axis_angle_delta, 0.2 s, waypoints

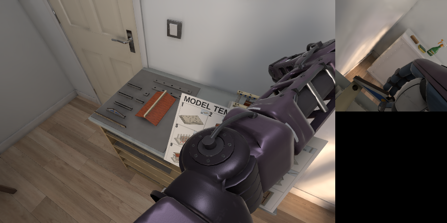R -98 -695 137, -5 2 -100, -99 -13 5, 18, tips 13 24 105, 20 54 106, 6 55 106, -9 34 55, -18 33 50. Base. Head -56 50. Camera 91 -68 615, 36 -53 -77, -83 -56 0

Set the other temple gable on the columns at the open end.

position: 1.7 1.1 4.0; rotation: 0.75 0.65 -0.04 0.5; gripper: 1.8; thumb: 0.0 0.0 0.0; index: 0.0 0.0 0.0; middle: 0.0 0.1 0.0; ring: 0.0 0.0 0.0; little: 0.1 0.0 0.0
base: -0.1 -0.1 0.0
head: 0.2 0.0
